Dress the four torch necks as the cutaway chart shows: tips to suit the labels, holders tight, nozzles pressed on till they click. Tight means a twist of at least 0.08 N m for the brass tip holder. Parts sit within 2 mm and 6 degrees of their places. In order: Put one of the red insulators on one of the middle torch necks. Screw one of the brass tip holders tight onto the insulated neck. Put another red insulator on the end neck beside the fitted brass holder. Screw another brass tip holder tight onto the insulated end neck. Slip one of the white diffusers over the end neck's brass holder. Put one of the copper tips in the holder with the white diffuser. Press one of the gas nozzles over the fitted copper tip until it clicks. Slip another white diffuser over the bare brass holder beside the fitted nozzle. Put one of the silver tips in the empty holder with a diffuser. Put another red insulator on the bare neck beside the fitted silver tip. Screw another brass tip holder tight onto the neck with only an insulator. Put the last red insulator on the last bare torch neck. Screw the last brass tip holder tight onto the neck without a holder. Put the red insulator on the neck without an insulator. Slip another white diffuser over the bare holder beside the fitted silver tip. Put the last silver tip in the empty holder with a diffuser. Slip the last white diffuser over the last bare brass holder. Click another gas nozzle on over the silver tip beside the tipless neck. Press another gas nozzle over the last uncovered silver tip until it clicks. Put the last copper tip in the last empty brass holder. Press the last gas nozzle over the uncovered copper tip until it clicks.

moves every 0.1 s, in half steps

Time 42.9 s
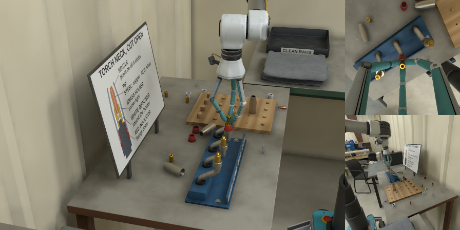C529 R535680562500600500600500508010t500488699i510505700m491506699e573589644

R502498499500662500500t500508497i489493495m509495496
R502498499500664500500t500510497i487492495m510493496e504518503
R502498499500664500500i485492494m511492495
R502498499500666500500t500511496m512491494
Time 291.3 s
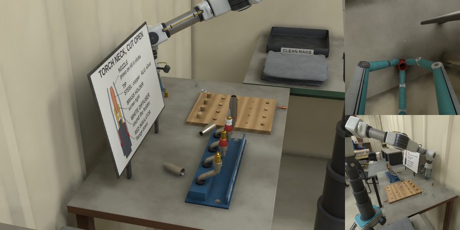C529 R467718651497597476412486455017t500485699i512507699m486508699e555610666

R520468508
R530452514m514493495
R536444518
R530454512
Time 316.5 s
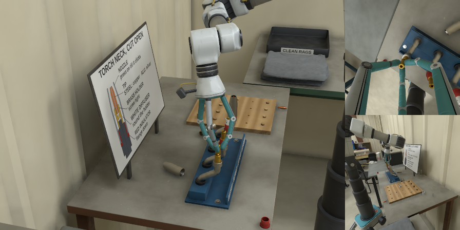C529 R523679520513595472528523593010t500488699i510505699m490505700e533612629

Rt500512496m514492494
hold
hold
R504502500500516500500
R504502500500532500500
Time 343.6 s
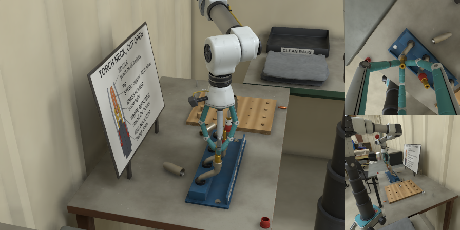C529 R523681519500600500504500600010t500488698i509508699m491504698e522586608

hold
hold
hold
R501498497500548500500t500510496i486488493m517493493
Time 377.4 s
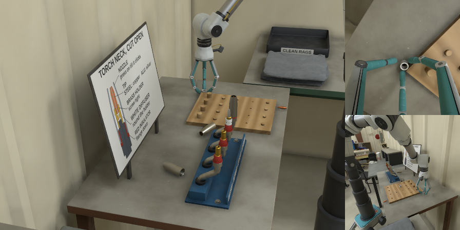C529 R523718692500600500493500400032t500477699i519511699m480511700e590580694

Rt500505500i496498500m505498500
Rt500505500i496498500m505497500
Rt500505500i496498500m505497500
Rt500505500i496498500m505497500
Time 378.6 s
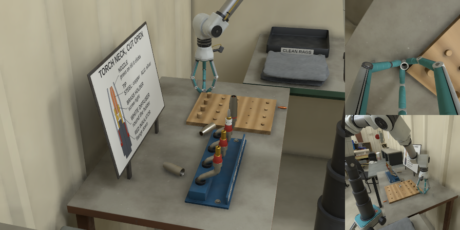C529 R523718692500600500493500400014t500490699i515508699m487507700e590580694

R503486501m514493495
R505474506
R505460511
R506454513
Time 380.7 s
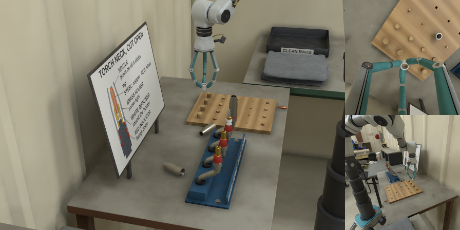C529 R521694655500600499489499401014t500491699i515508700m487507700e592576695

R503444358498506501500
R503444358
R503444358499504498500
R502444360499504498500m516494494
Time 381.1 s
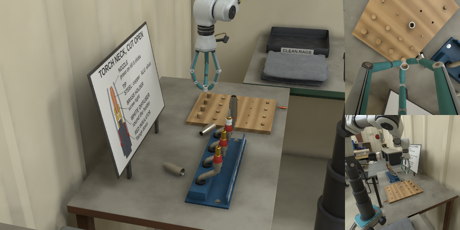C529 R521686633500600499486499401014t500491699i515508700m487507700e586580693

R502444360499506498500
R503444360e427528465
R504444357498504501500e420526457
R504446357498504501500
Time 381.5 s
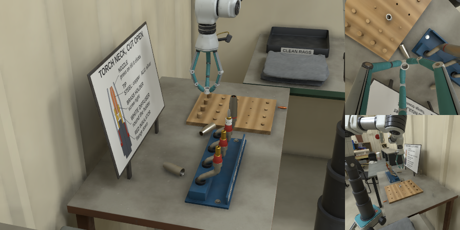C529 R521677611500600498483498401014t500491699i515509700m487508700e574585687

R506452356
R508458355499506498500
R512468353
R513476352499506498500
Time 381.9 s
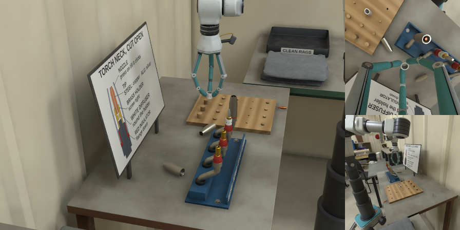C529 R522671589501600498481498402014t500491699i515509700m487508700e558591676

R518484352e410532404
R520492352498504501500e415532397
R521496351498504501500e419532388
R524500352498504501500e427532385
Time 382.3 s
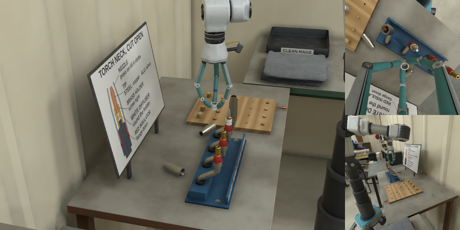C529 R524670566501600498479498402014t500491699i515509700m487508699e543597659

R526504360498504501500
R527508370498504501500
R526510395498504501500
R525512420
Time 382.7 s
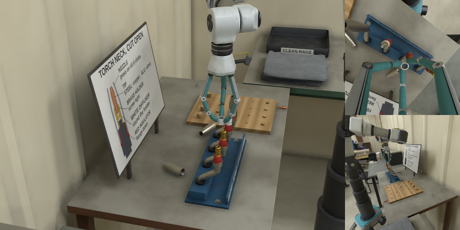C529 R528672546501600497476497403014t500491699i515509700m487508699e534602641

R519510453t500507498i483493494
hold
hold
hold
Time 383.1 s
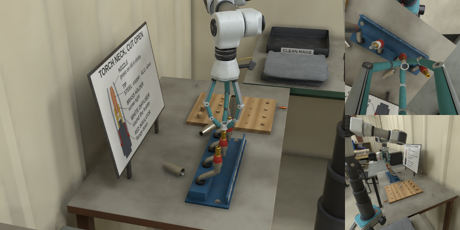C529 R529673542501600497476497403014t500491699i515509700m487508699e532604635

hold
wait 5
R503500501
R501504502
R501506502499500498500
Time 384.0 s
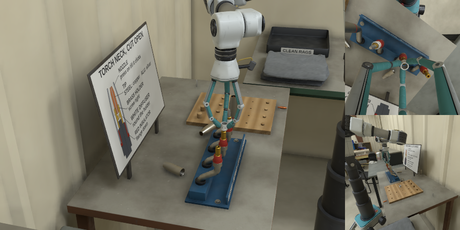C529 R529673542501600497476497403014t500491699i515509700m487508699e532604636

R501506502m515495495
R502506499
R502506499
R502506499
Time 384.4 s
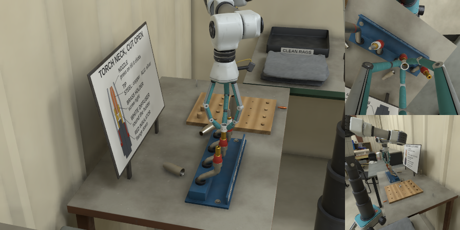C529 R529675542501600496476496403014t500491699i515509700m487508700e533604636

R502506499
R504508498
R504512498
R504512498
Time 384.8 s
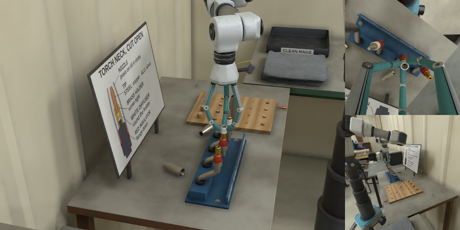C529 R529676542501600496476497403014t500491699i515509700m487508700e533605636

R504512498
R502512499
R502514499
R502514499
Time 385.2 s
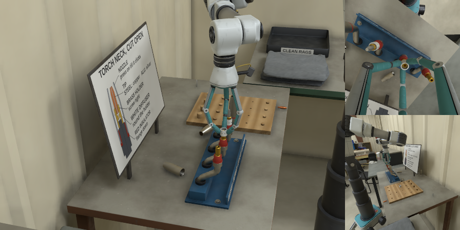C529 R529678542501600496476497403014t500491699i515509700m487508700e533606636

R504514498
R504514498
R504514498
R502510499
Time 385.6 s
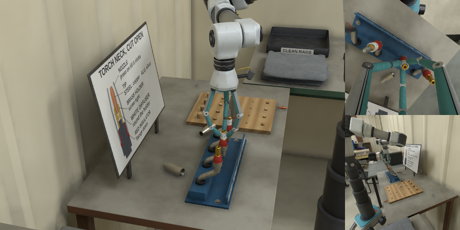C529 R529681542501600496476497403014t500491699i515509700m487508700e534608636

Rt501506498m515494495
Rt501506498i482493493
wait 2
Rt500503499i491497497m508497498
Rt500499500i500500501m501500500
Ri501500500m499500500
Rt500498500i501501500m499501500
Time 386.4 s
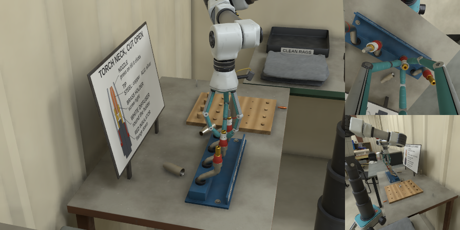C529 R529681542501600496476496403017t500490699i516509700m486509700e534608636

R504500498t500498500i501501500m498501500
Rt500497500i502501500m498501500
Rt500489500i506504499m493504499
Rt500486500i508505499m492504499
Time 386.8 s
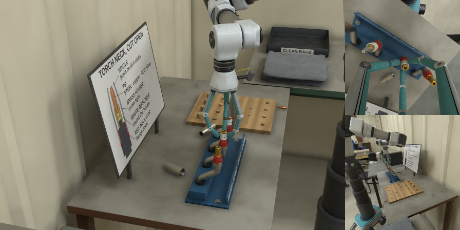C529 R529682542501600496476497403026t500484699i519511700m483511700e534608636

Ri505503500m494503500
Ri501500500
R502496499
R502492499t500499501
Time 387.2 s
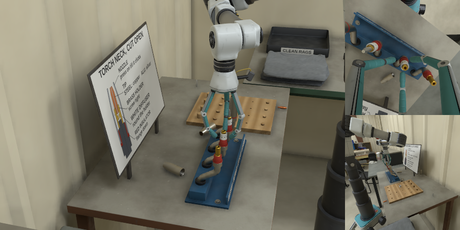C529 R529682542501600496476496403041t500474699i524514699m477514700e534608636

R502478499
R501458502
R496446518500502500500t500505500i496497500m505497500
R488448544500504500500t500506500i491495500
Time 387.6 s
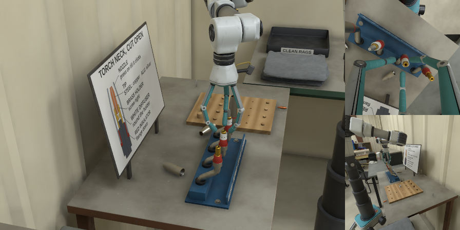C529 R529676544501600496476496403035t500476700i521512699m480512700e534606637

R480456577500508500500t500506500i496498500m505497500
R474464605502510499500t500505500i496498500m504497500e539458599
R469468625503512501500t500504499i496498499m505497499e552454613
R467470635503514501500t500508497i490494497m510494496e563452616
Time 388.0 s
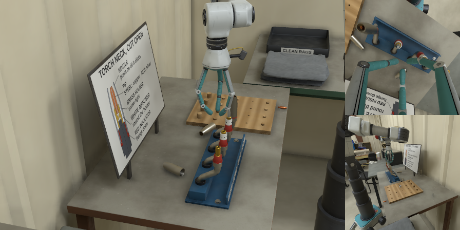C529 R524670560501600496470497405021t500483699i514508699m486508699e538600650

R470478640502514499500t500502500i499500500m501499500e574454617
R473486643502514499500t500498501m497502501e584458614
R479498645502514499500e590458609
R483510645502514499500
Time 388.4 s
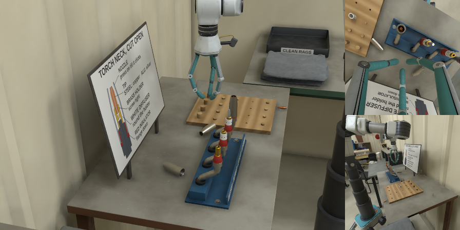C529 R519669583501600497463497407021t500483699i514509699m485509699e550593668

R489520644503514501500
R494528644503514501500
R497534645503514501500
R500538643503514501500
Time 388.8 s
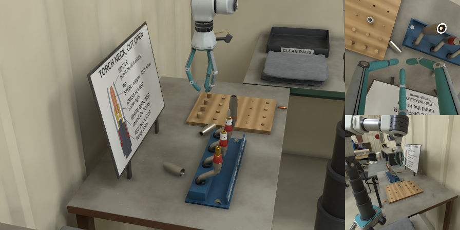C529 R518674606501600497456498410022t500483699i514509699m485509699e566588682

R500540643503514501500
R499540641503514501500
R500540643503514501500
R499540641501514502500
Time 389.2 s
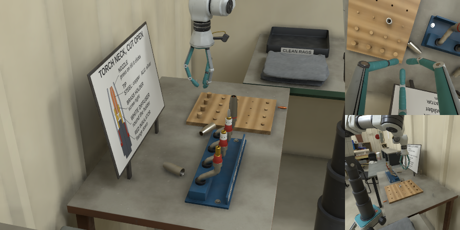C529 R517680628501600498449499414022t500483699i514509699m485509699e579582690

R500540643501514502500
R500540643501514502500
R498540644503514501500
R500540643503514501500
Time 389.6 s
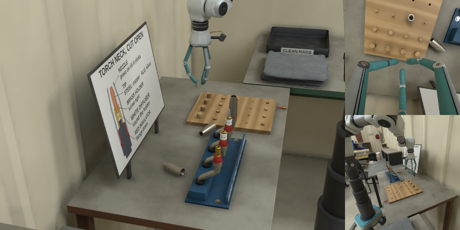C529 R517686648500600498444499417022t500483699i514509699m485509699e589577694

R500540643503514501500
R500540643503514501500
R500538643503514501500
R500540643503514501500
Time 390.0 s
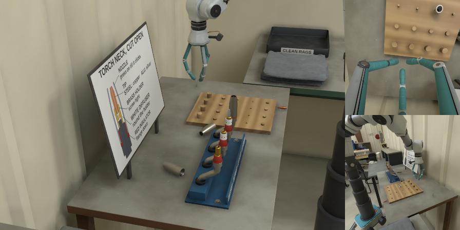C529 R517694674500600499437499422022t500483699i514509699m485509699e593575695

R500540643503514501500
R500540643503514501500
R500540639503514501500
R500542630503512501500
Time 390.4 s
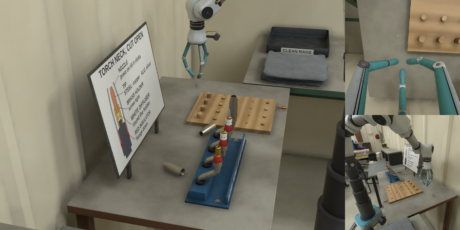C529 R516701696501600499431500427022t500483699i514509699m485509699e593575695

R501542609501510502500
R502538584501506502500
R504528556
R504516530
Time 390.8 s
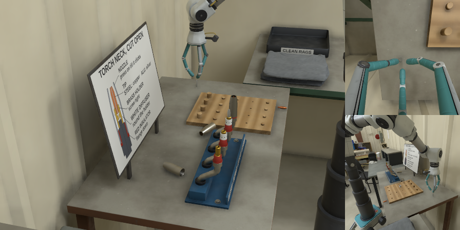C529 R516707710500600499429500430022t500483699i514509699m485509699e590578694

hold
hold
R504498498
hold
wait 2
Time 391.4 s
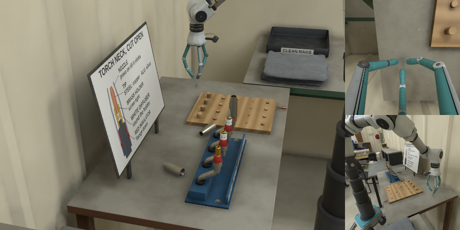C529 R516708711500600500429500430022t500483699i514509699m485509699e589579694

hold
R503496496
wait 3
R503514496
R503534496t500502500i499499500m501499500
R504546496t500503499i497498499m503498499
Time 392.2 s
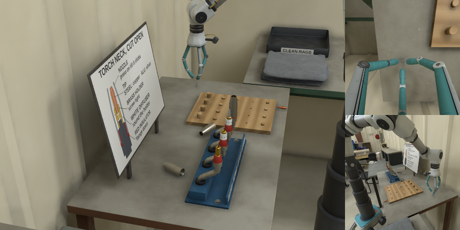C529 R516710711500600500429500430021t500483699i514509699m485509699e588580694

R503546496t500507498i492495497m509495497
R504530498t500501500i500499500m501500500
Rt500503500i497498500m503498500
Rt500497501i504502502m496502502
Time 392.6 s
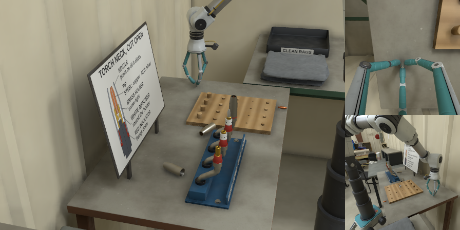C529 R516716710500600500429500430012t500487699i511506698m489506698e586583692

Rt500500501i501501501m499500501
Rt500503501i498499501m502499501
hold
Rt500505500i496498500m504498500
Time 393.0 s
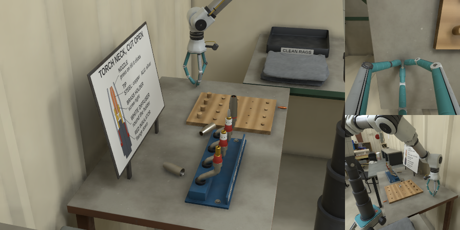C529 R516717710500600500429500430009t500490700i510505699m490505699e586583692

Rt500505500i500500501m504498500
Rt500504498i495497498m505497498
Rt500507496i489493495m510494495
Rt500508496i486492494m512492494
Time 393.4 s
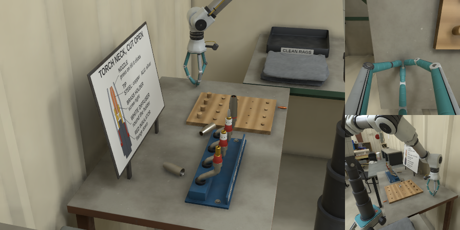C529 R516717710500600500429500430006t500492699i509505699m492505699e586583692

R503494496i488493495m511493495
R503484496i488494495
R503468496i487494495
R504452498m511493495
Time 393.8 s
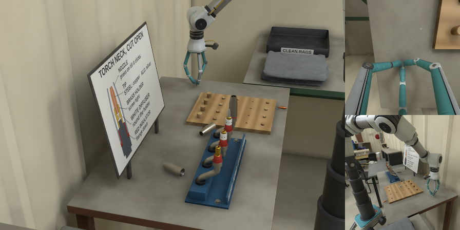C529 R516715710500600500429500430005t500492699i508505699m492505699e586583693

R504444498t500509497m512493495
R503454496
Ri486493494
Rm513492495
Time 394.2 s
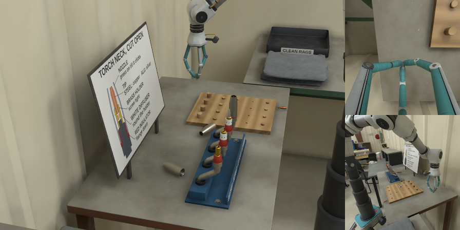C529 R516708710500600500429500430005t500492699i508505699m492505699e589579694

hold
hold
R499484476
R495472449
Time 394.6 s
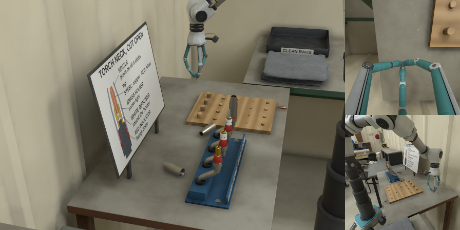C529 R516708710500600500429500430005t500492699i508505699m492505699e590579694

R495460413
R499456386
R505454368
R510456359498500501500
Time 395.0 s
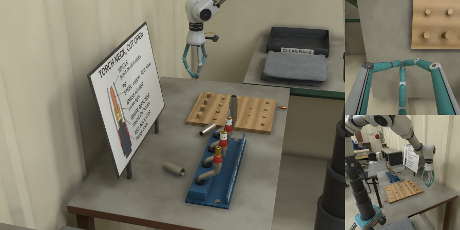C529 R515702695500600500429500430005t500492699i508505699m492505699e592576695

R514458354
R515458352
R515458352
R516458353498500501500
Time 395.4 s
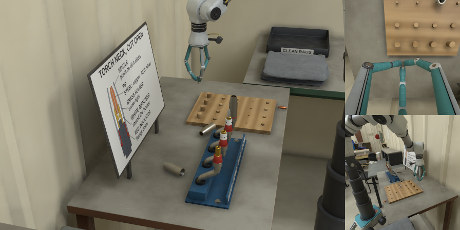C529 R517695672499600500429499430005t500492699i508505699m492505699e593574695

R515458352
R518460352
R515460352
R516460353
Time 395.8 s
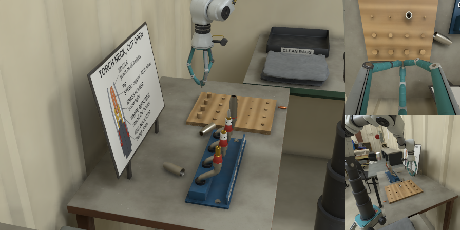C529 R519689649499600499429499430005t500492699i508505699m492505699e590577694

R516458353498500501500
R516458353
R516458353
R515460352498500501500e431544465
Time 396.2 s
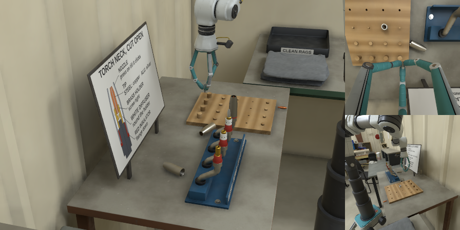C529 R521683626498600499429498430005t500492699i508505699m492505699e582584691

R516460353
R515458352498500501500
R516460353
R516460353
